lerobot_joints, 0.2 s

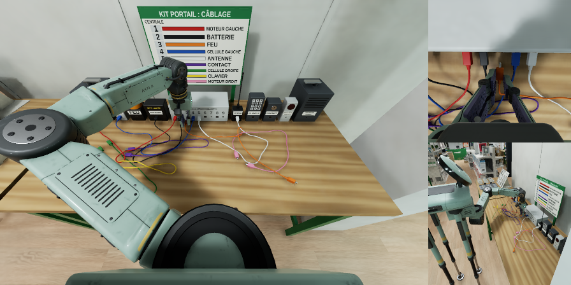R joints -66 107 91 99 -104 -83 -33, 739 135 48, 8 0 -100, 0 -100 0, 14. Torso joints 580. Base. Head 0 50. Camera 233 0 505, 64 0 -77, 0 -100 0
{"j1.pos": -66.0, "j2.pos": 107.2, "j3.pos": 90.7, "j4.pos": 99.3, "j5.pos": -104.2, "j6.pos": -82.8, "j7.pos": -32.6, "grip.pos": 11, "t1.pos": 580.0, "forward.pos": 0.0, "left.pos": 0.0, "turn_left.pos": 0.0, "pan.pos": 0.1, "tilt.pos": 50.3}

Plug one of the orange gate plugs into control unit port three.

{"j1.pos": -64.6, "j2.pos": 106.8, "j3.pos": 91.0, "j4.pos": 97.1, "j5.pos": -103.9, "j6.pos": -83.2, "j7.pos": -31.9, "grip.pos": 0, "t1.pos": 580.0, "forward.pos": 0.0, "left.pos": 0.0, "turn_left.pos": 0.0, "pan.pos": 0.0, "tilt.pos": 50.3}
